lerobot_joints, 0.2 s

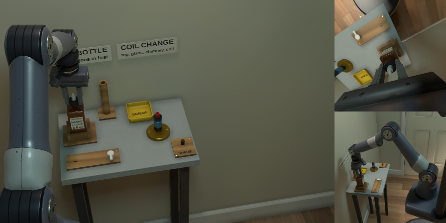R joints -4 49 68 0 63 -1, 599 37 153, 0 0 -100, -8 100 0, 30. Torso joints 543. Base. Camera -640 -400 1245, 74 8 -67, 9 -100 -2
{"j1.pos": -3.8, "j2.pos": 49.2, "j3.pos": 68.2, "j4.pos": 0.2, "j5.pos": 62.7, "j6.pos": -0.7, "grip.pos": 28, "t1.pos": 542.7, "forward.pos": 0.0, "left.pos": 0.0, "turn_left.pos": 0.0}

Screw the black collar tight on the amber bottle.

{"j1.pos": -3.8, "j2.pos": 49.2, "j3.pos": 68.3, "j4.pos": 0.3, "j5.pos": 62.6, "j6.pos": 26.3, "grip.pos": 21, "t1.pos": 542.6, "forward.pos": 0.0, "left.pos": -0.1, "turn_left.pos": 0.0}
